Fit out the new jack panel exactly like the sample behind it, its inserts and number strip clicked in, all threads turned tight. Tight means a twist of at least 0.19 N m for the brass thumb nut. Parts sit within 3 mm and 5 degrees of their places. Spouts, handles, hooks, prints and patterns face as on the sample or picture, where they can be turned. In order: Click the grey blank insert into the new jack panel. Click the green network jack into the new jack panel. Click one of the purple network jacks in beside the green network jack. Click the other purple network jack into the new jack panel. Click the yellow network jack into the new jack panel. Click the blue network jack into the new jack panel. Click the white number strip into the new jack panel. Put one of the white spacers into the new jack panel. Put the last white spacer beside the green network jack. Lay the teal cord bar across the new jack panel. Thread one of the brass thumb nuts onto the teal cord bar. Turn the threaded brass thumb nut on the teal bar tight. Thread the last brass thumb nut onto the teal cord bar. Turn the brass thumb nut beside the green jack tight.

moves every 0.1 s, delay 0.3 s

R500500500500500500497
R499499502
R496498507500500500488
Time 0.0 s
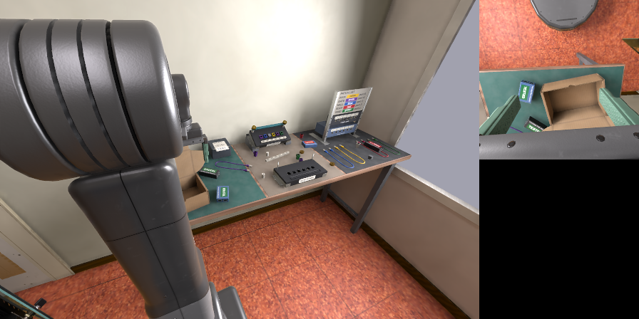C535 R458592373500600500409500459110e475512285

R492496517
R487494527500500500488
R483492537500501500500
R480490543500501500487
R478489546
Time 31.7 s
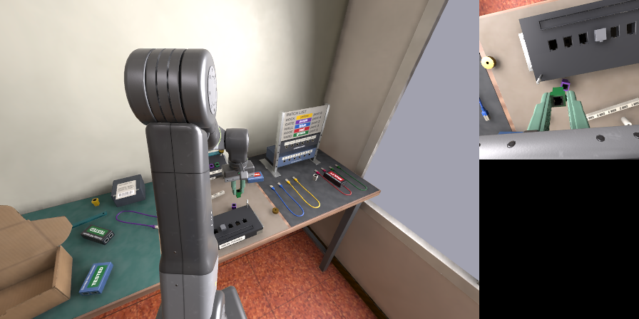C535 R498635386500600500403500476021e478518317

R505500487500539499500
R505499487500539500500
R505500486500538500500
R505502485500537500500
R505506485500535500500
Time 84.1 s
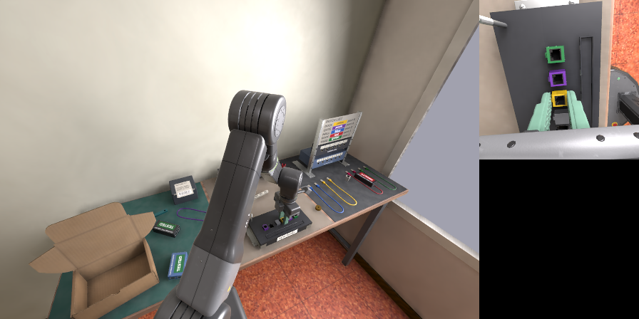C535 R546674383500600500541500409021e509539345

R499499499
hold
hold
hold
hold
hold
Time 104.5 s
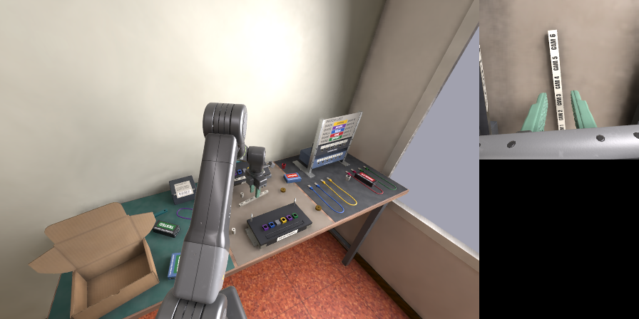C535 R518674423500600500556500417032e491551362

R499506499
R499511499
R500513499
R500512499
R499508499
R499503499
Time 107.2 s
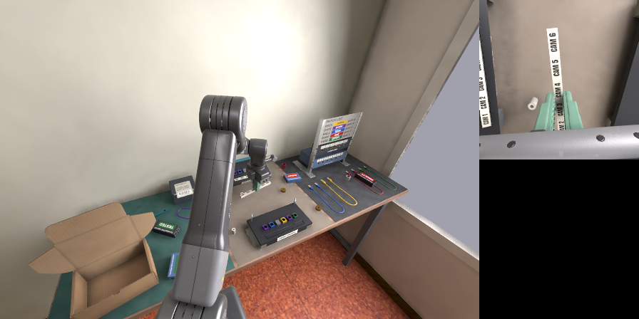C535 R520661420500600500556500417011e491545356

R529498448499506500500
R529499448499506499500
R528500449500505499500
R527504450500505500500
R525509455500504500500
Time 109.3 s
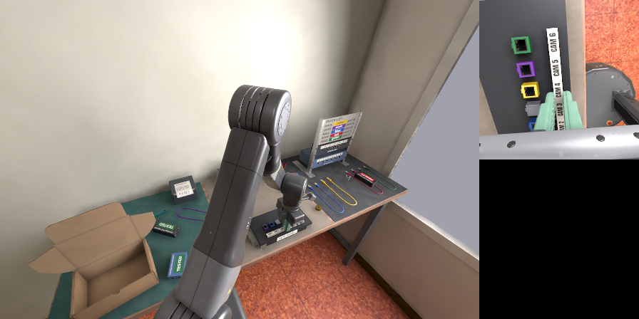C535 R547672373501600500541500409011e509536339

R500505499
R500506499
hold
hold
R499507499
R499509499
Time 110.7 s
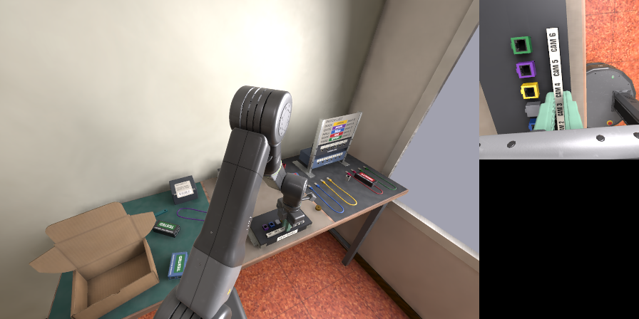C535 R547673373500600500541500409011e510536340

hold
hold
R500498499
R500499499500500500510
hold
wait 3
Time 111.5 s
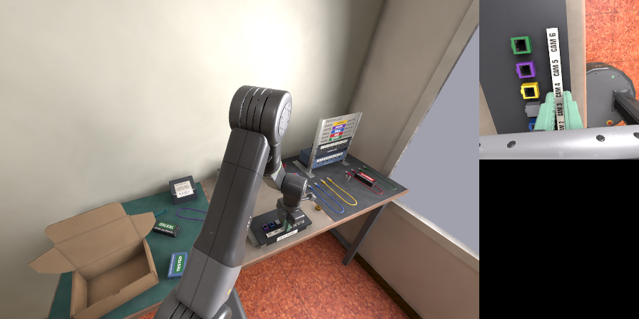C535 R547673373500600500541500409011e510536339

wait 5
R499500499
hold
hold
hold
R499493499
R498485499
R497473500
R493465500500502500503
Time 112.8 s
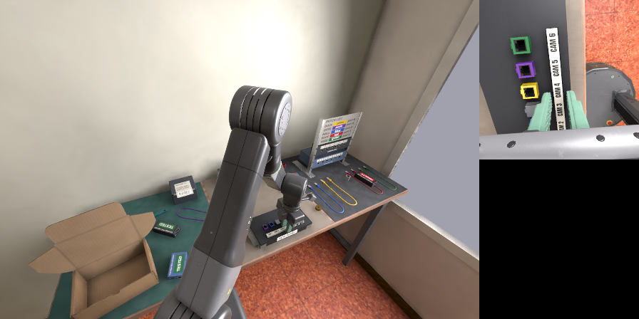C535 R547673373500600500541500409021e510536339

R475470501500512500500
R457482503500524500505
R451492504500532500500
R453497504500536500500
R455499503500537500500
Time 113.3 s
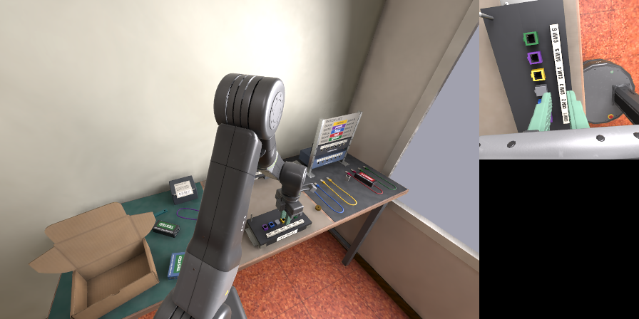C535 R542659373500600500533500406021e502528331

R456500503500537500504
R456500503500537500500
R454499503500537501503
R451500503501535501500
R452505503500531500500
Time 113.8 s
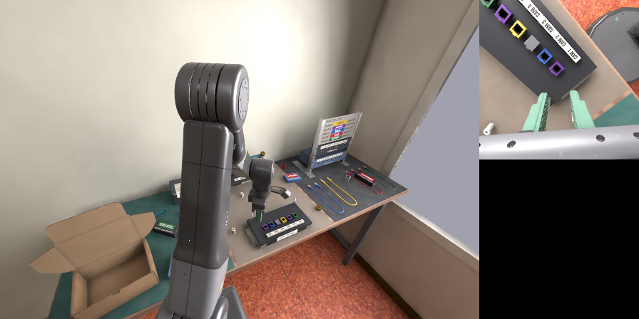C535 R517657375501600500469500405030e488524328

R466517502500521500500
R482528501500509501500
R493526500
R499517500
R500507499
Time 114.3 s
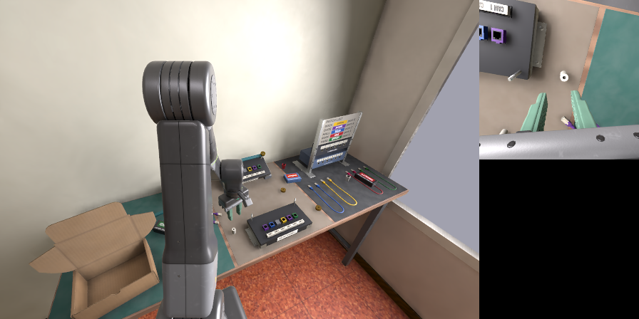C535 R493661377501600500422501438033e477524330

R500502499
hold
hold
R500499499
hold
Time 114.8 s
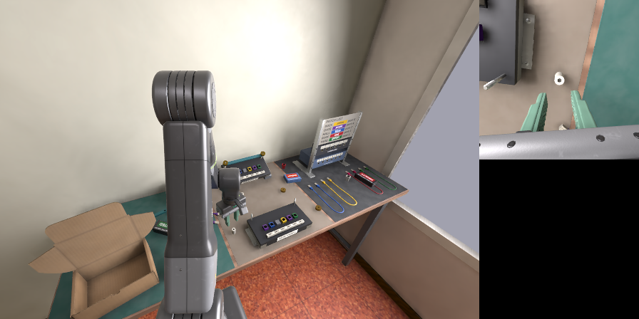C535 R491669377500600500420500439033e476528337

R500499499
R501499499
hold
R500499499
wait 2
R500503497
R501507495
R503513493
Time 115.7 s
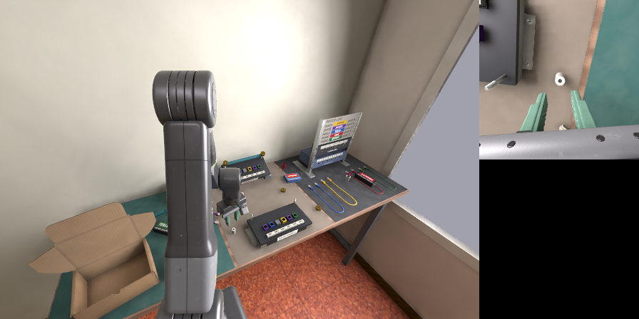C535 R492669377500600500420500439033e476528337

R504517492
R503518493
R501515496
R500512498
R500509499
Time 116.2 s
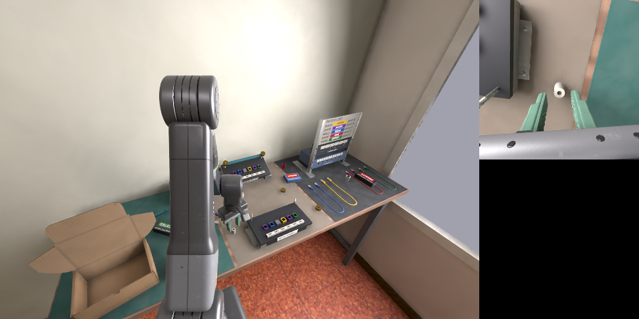C535 R493675374500600499420499439033e477531341

R500505499
hold
hold
R499499499500501500467
hold
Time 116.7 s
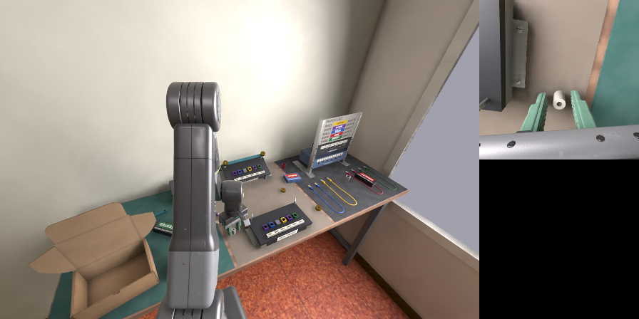C535 R493681374500600500420500439033e477535347

hold
R500499499
hold
hold
hold
hold
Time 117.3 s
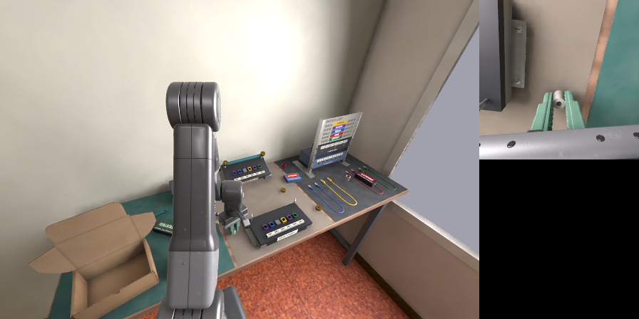C535 R493681374500600499420499440015e477535347

R500494499
R500487499
R500476499
R500465499
R503456500
R509454503
R523465510
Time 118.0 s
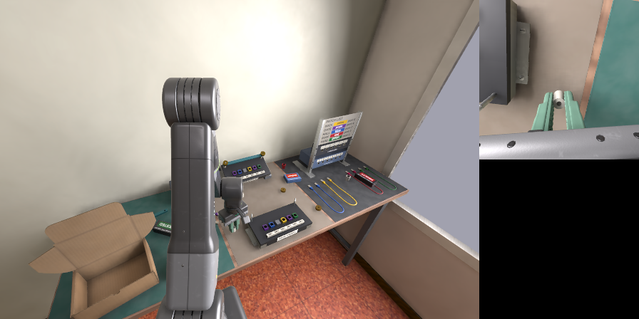C535 R493675374500600500420500440014e477531341

R536480515
R539493517
R533501514
R519508508
R506510502501500499500
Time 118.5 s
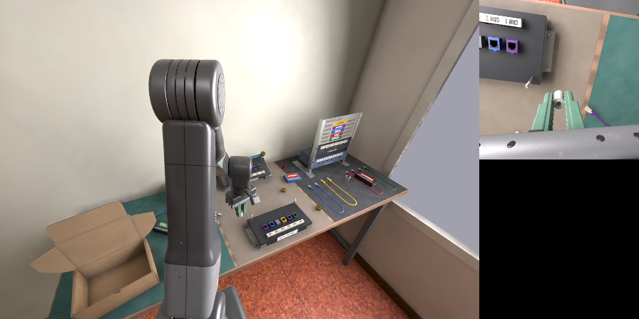C535 R503655378499600500420499440014e482523328

R500506499
hold
R499500499
hold
hold
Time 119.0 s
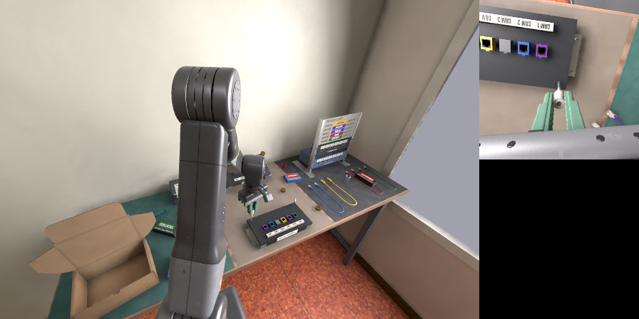C535 R512658382500600500420500440014e486526333

hold
R499502499
R499504500
R500505500
R500505499
hold
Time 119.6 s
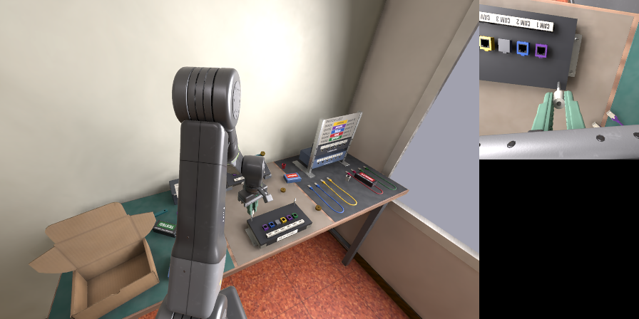C535 R512659383500600500420500440014e486526333

hold
hold
R499506499
R499512499
R500516499
R500518499
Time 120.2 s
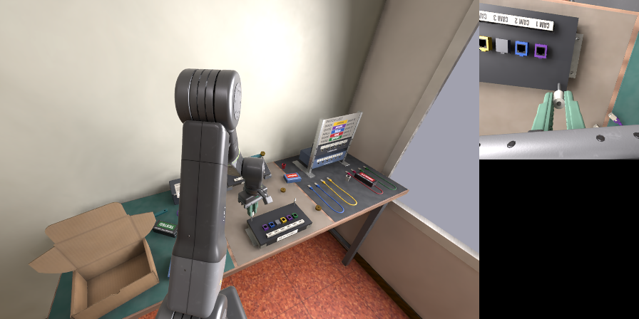C535 R512661383500600500420500440014e487527335

R499517499
R499514499
R499507499
hold
hold
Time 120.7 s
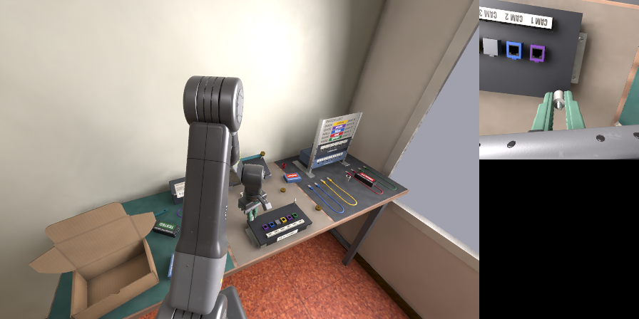C535 R512670383500600500420500440014e488532342

R500499498500500500511
hold
hold
hold
R499499500
hold
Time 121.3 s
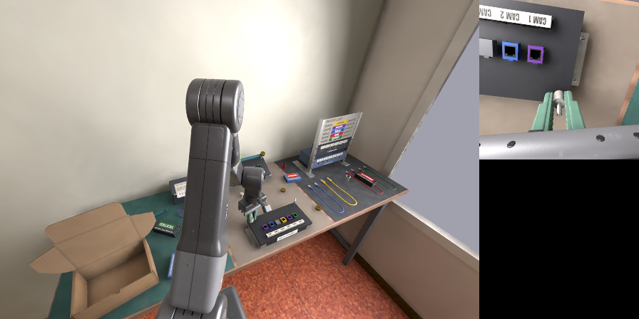C535 R512672383500600500420500440014e488533343

hold
hold
R500494499
R500486499
R499474500
R497467504
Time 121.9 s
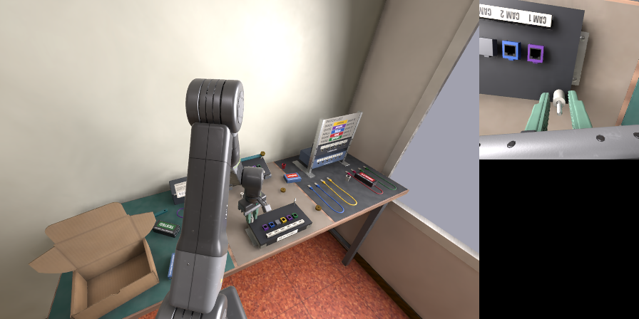C535 R512672383500600500420500440025e488533343

R494471521
R490481538500500500504
R487492548
R486498551500501500506
R487500551
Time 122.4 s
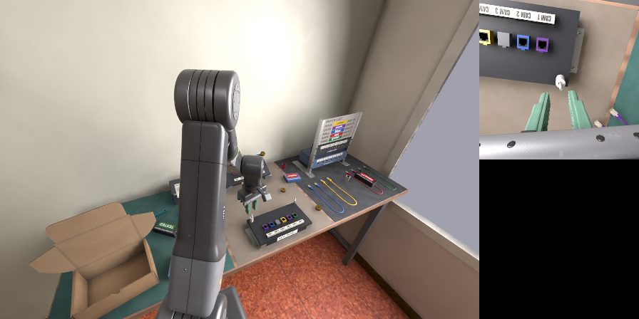C535 R511659387500600500420500440025e486528336

R487500550501501500508
R487501549
R488505545500501500500
R492517530
R496527514
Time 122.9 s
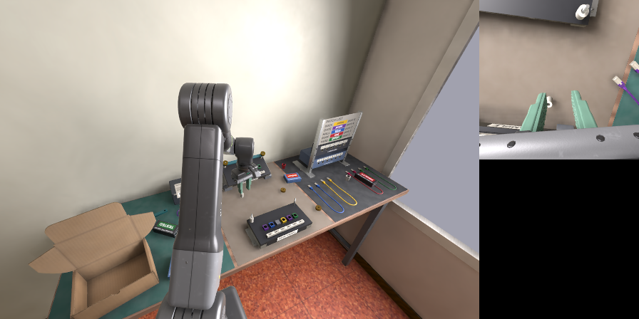C535 R504657415500600500419500441033e482537349

R499524503
R499515499
R499507498
hold
hold
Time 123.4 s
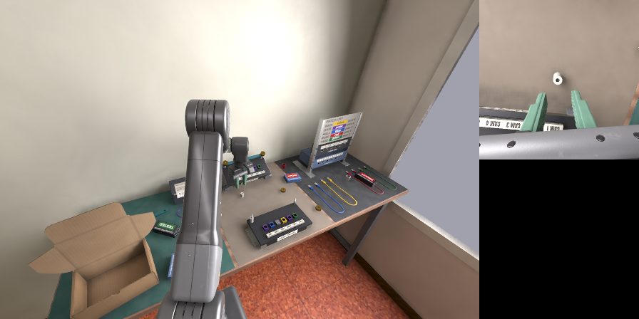C535 R500667429500600499419500442033e480549361

hold
R502505497
R504512495
R505518494500501500500
R504521494
R502519496
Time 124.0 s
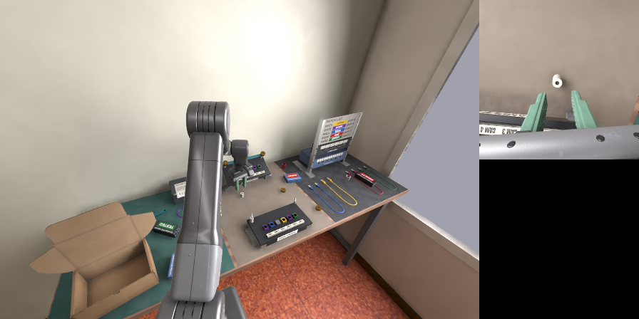C535 R500670429500600500419500442033e481550362

R500514498
R499507499
R499501499501500500500
hold
R500499499500500500467
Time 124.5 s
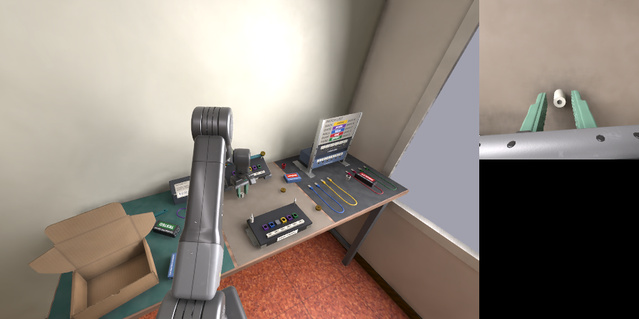C535 R502680427500600499418500443033e482555366

R500499499
hold
hold
hold
hold
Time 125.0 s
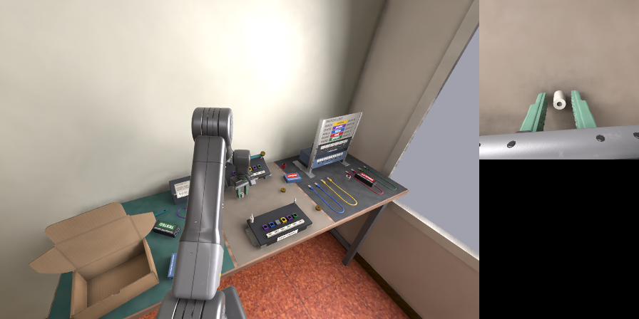C535 R502681427500600500418500443033e482555366

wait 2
R500493499
R500484499
R499471499
R501460498
R509453495
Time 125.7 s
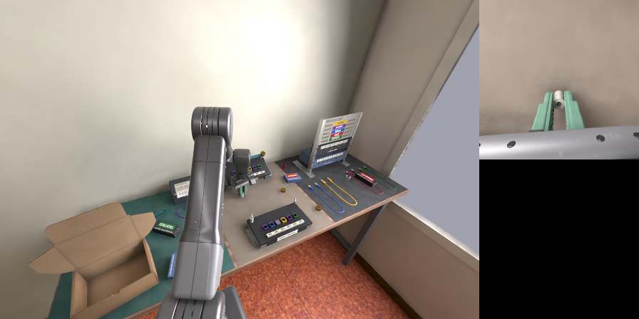C535 R502679427500600500418500443014e482555365

R519454492
R534468487
R546485482
R552495479
R552498479
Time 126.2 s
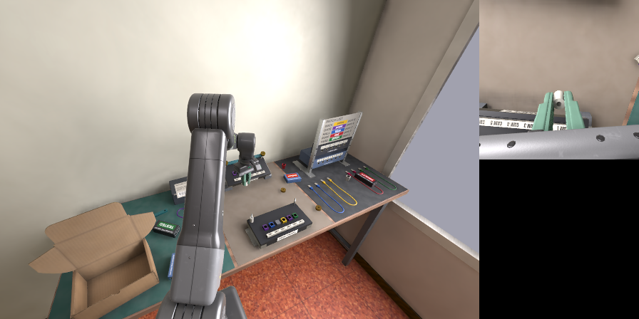C535 R508657425500600500418500443014e484543356

R552499480
R552499480
R552499479
R552499479
R547500481
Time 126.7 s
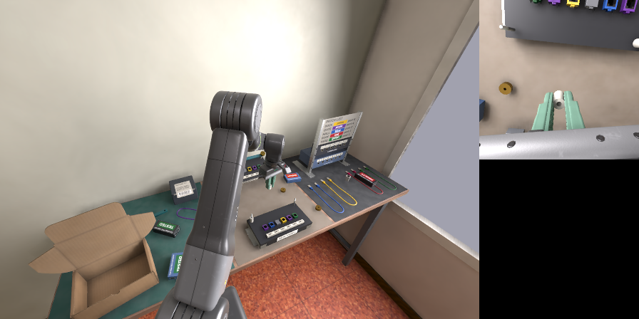C535 R537655415500600500418500443014e498541351

R539502485
R523507490
R508510496
R500507499
hold
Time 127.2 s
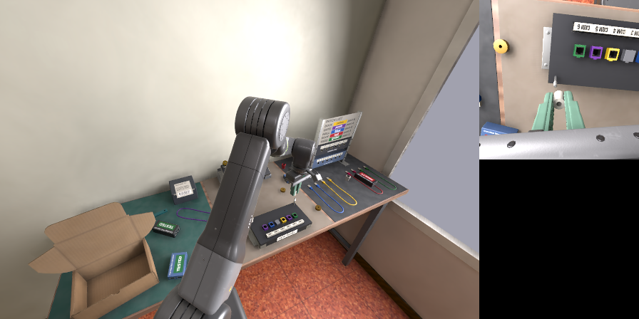C535 R562656406500600500418500443014e512544348

hold
hold
R500502499
R500504499
R499505499
R499504499
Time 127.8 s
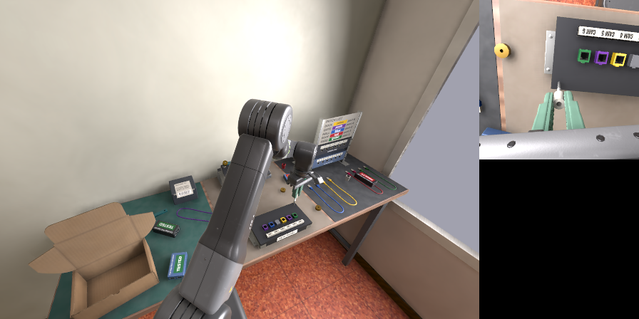C535 R563659405500600500418500443014e514545349

R499503499
hold
hold
hold
R500505499
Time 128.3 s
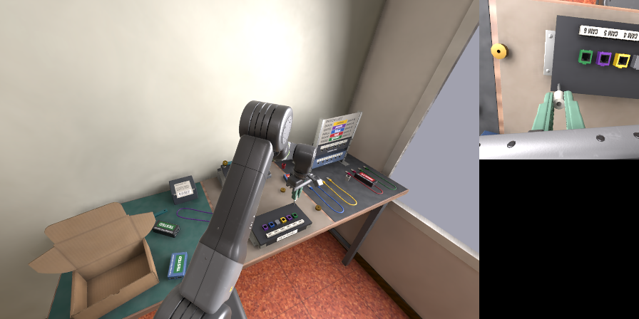C535 R563662405500600500418500443014e514547350

R500511499
R500516499
R499518499
R499517499
R499513499
R499507499
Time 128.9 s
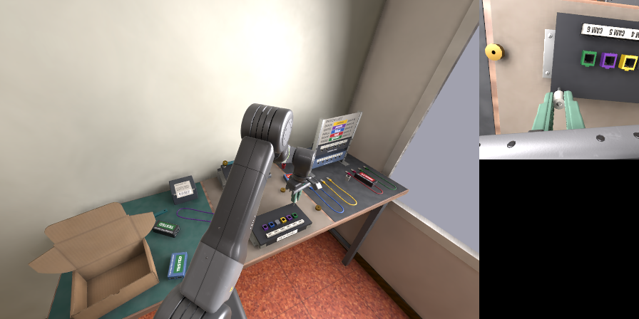C535 R563667405500600500418500443014e515549352

hold
hold
R500499498501500500510
hold
R500499499500500500500
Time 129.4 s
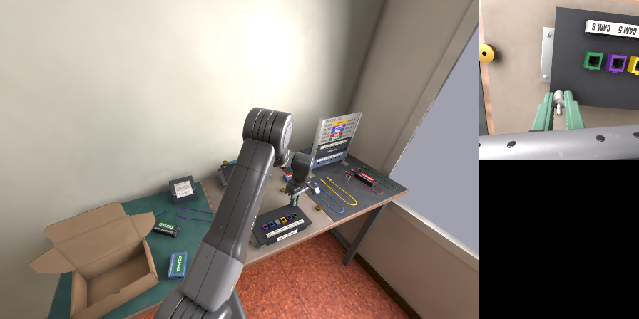C535 R563672405500600500418500443014e516552354

hold
hold
R499499499
hold
hold
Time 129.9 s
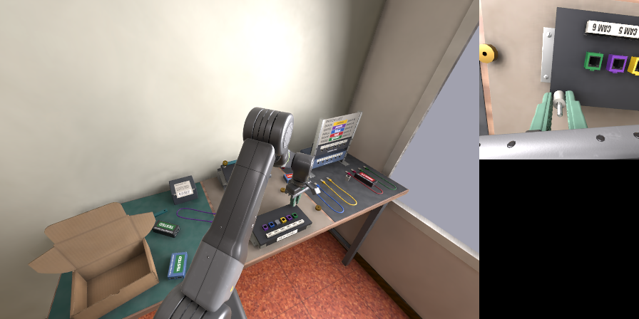C535 R563672405500600500418500443024e516552354

hold
R500493499
R499484499
R497471498
R491463498500499500500
R474467498500496500500
R456477497500492500500
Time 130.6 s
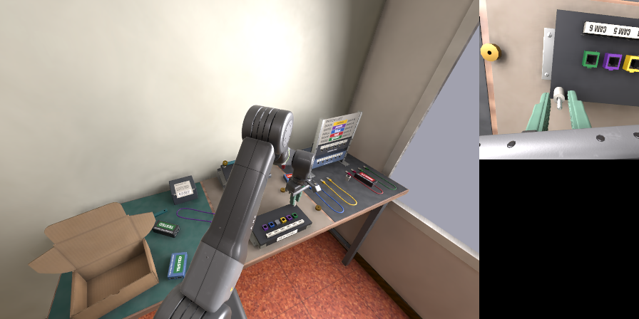C535 R563668405500600500418500443024e515550352

R446484497500489500500
R444488496500488500503
R444490497500486500500
R444491497500485500500
R444491496500484501500
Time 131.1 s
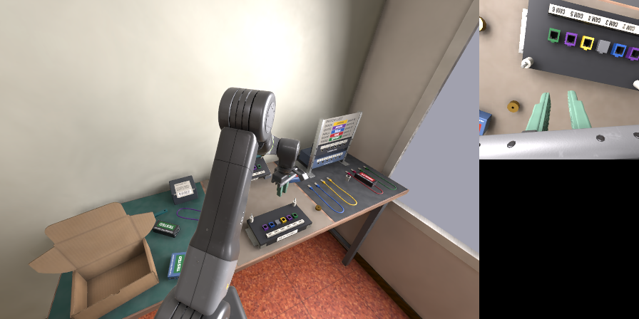C535 R543654404500600500426500432024e503538345

R444490496500483501500
R444490496500483500500
R444490496500482500500
R444490496500481501500
R444491496500481501500
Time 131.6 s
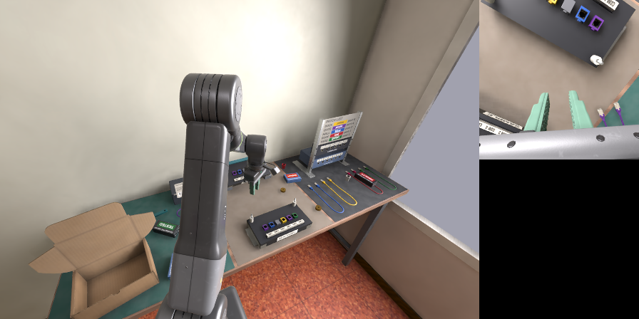C535 R512649403500600500450500413027e487530339

R444491496500481500500
R444490496500481500503
R444490496500481501500
R445491496500481501500
R445491497500481501500
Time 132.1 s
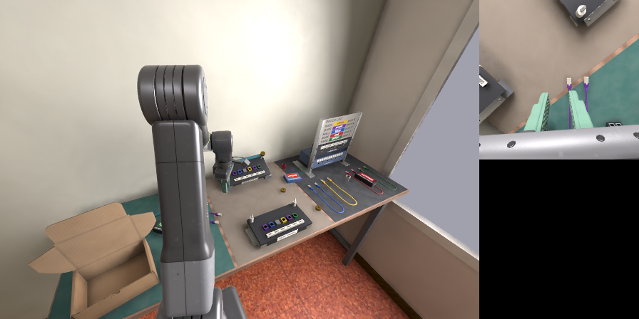C535 R481644401501600500484500401027e473525332

R444490497500482500500
R444490497500482500500
R444490496500483501500
R445491496500484501500
R445491496500485501500
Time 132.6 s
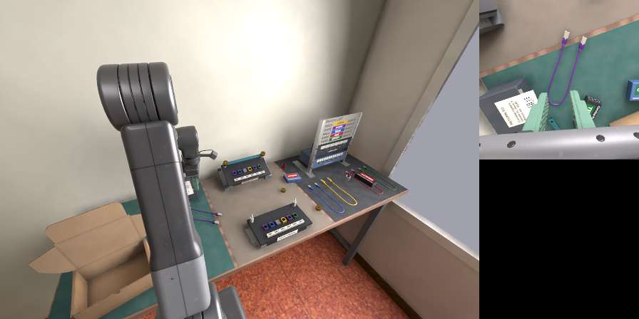C535 R450639400501600500520500402030e461524327

R445491497500486501500
R446491497500487500503
R450491497500490500500
R457492497500492501500
R470494497500495501500
